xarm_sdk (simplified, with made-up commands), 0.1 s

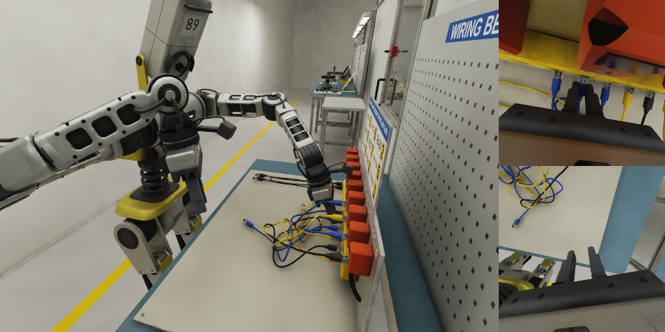R 326 -348 263, 18 7 -98, 42 -91 1, 24. L 588 -6 68, 41 0 -91, 0 -100 0, 14. Base. Camera 553 -764 530, -27 88 -38, 95 30 0
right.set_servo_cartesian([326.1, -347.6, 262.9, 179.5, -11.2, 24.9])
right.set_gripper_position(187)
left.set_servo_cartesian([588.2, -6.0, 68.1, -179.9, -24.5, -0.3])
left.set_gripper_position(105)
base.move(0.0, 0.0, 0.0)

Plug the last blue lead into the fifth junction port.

right.set_servo_cartesian([327.8, -348.1, 262.0, 179.6, -11.1, 24.8])
left.set_servo_cartesian([587.2, -6.5, 68.0, -180.3, -25.4, -0.3])
left.set_gripper_position(3)
base.move(0.1, -0.1, 0.0)
